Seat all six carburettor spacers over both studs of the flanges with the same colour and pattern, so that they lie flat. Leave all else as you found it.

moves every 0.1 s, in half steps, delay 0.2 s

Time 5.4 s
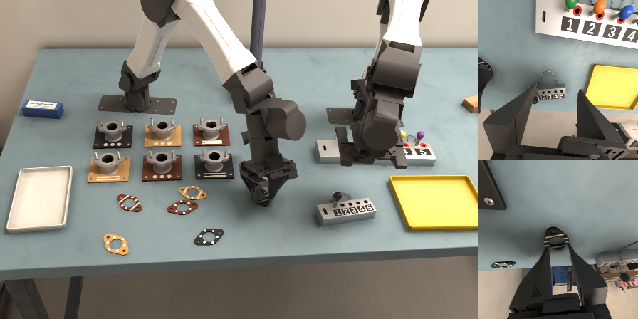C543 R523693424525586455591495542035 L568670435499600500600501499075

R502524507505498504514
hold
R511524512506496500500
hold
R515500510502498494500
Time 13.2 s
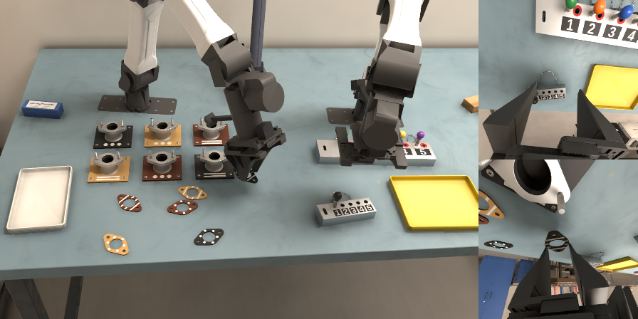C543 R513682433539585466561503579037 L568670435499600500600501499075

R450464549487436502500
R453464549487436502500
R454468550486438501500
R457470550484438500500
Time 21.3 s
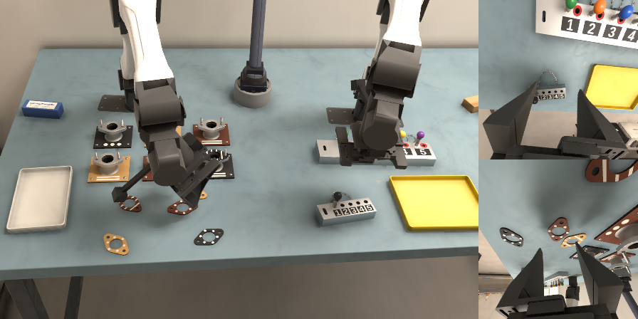C543 R481688417545587522442510581060 L568670435499600500600501499075

R497530492
R499522489503498500500
R500518487502498501486
R499520489
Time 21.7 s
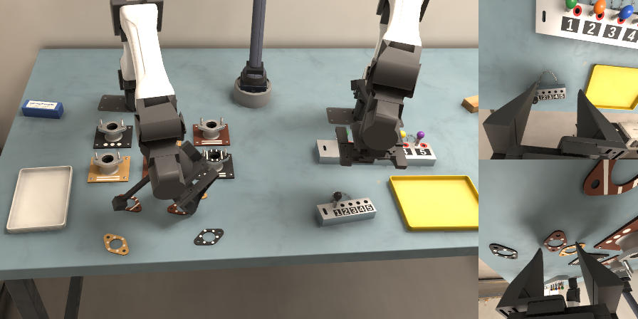C543 R480694418543586527442504581060 L568670435499600500600501499075

R498522490503498503500
hold
hold
hold
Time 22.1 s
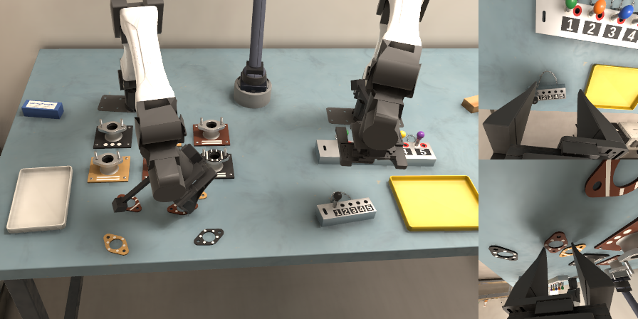C543 R480694418543586528442503581046 L568670435499600500600501499075

R497522492502500501489
hold
hold
hold
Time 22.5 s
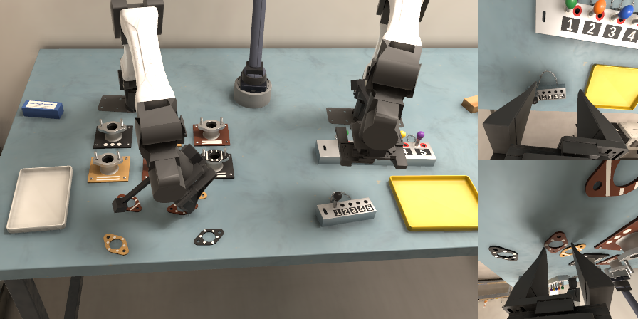C543 R480694418543586528442503581039 L568670435499600500600501499075

R495522496502500501496
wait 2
R488482505493504502490
R479446519486510501500
R465418544482514500500
R451396569477520499500
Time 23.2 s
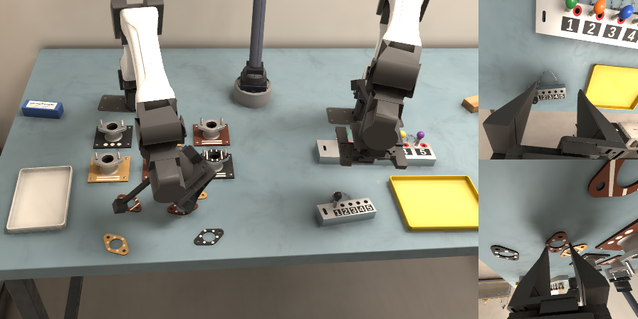C543 R480694417543586528442503581039 L568670435499600500600501499075

R444382581469524497500
R440390588466526497500
R442416595464526496500
R445444595464522496500
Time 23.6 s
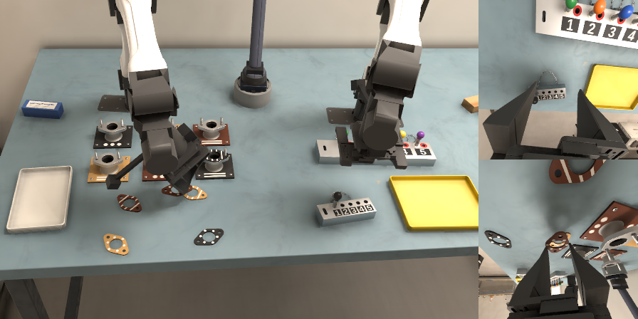C543 R476683425546587519446510584039 L568670435499600500600501499075

R454482587471514497500
R460516574482506500500
R473540550495502503500
R481552528506500505500
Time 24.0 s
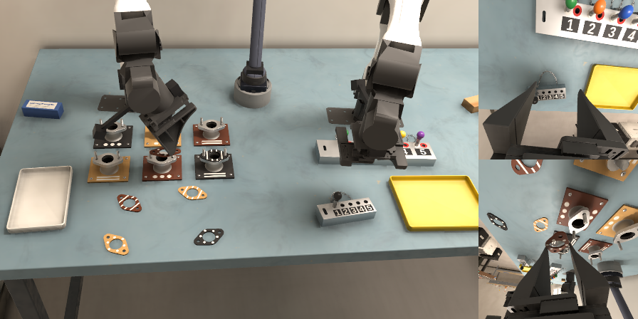C543 R469672439549587501454525585039 L568670435499600500600501499075

R489542509
hold
hold
R494514495
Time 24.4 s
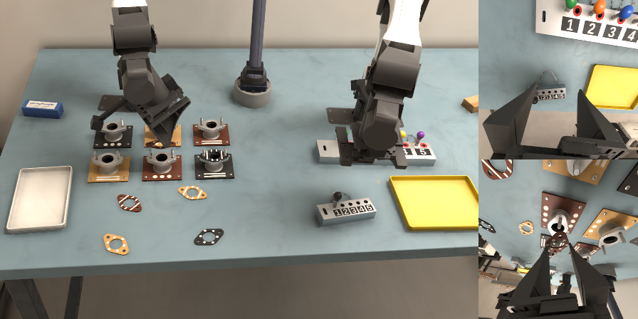C543 R466677447549587501455524586039 L568670435499600500600501499075

hold
hold
hold
R500508494504500501500
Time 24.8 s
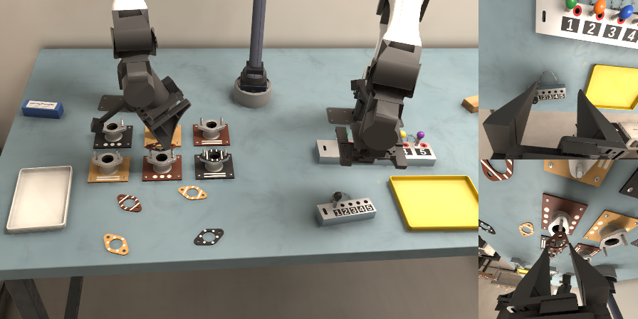C543 R466677446549587501455524586039 L568670435499600500600501499075

R506506490507502501500
R508508491509502502500
R506508490509502502500
R506504490507502501500
R505506491
R505506494504502501500
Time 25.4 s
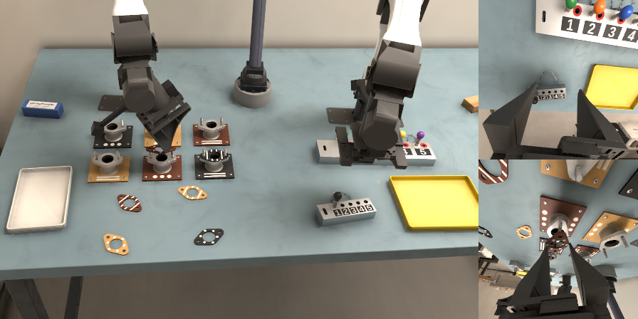C543 R466679446548588505455521587039 L568670435499600500600501499075

hold
hold
R504500493
R505500491
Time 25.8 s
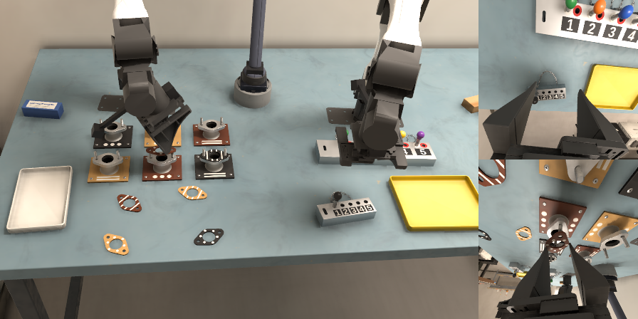C543 R466680446548588507455518587039 L568670435499600500600501499075

R510498485497498497500
R516498482498496496500
R516500482507496495500
R513502485516496493500
R509506489525498495500
R508510494531498495500
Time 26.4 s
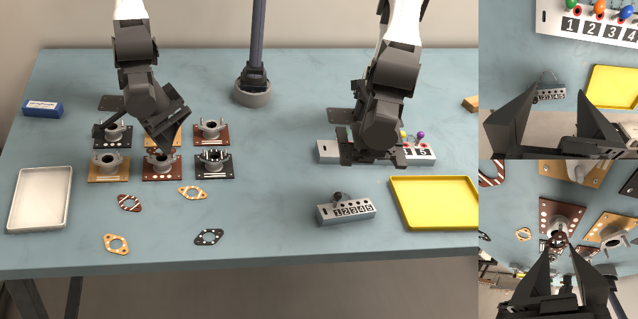C543 R467680446548588507455517588039 L568670435499600500600501499075

R507520501527498496500
R505532507520498496500
R501540508513498498500
R496542507508498499500
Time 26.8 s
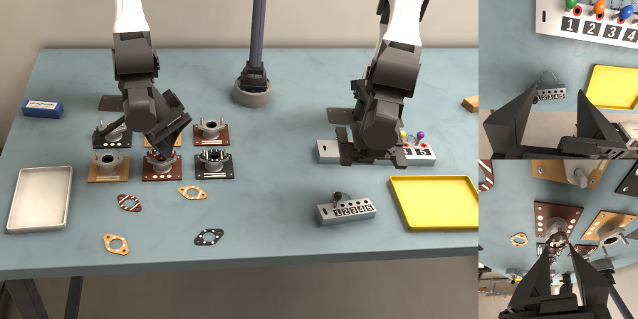C543 R466683446546587519455505589039 L568670435499600500600501499075

R496538507
hold
hold
R494534508
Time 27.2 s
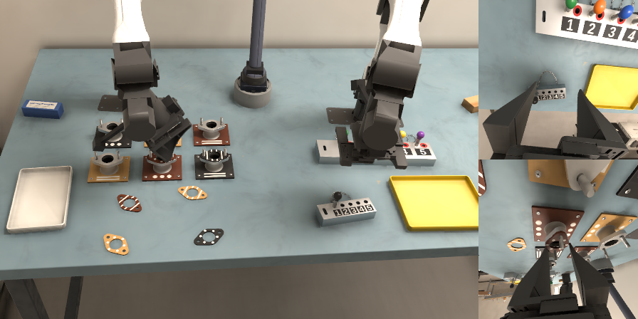C543 R466685446547586522455501589039 L568670435499600500600501499075

R492536506504498501500
hold
hold
R494536508504498501514
hold
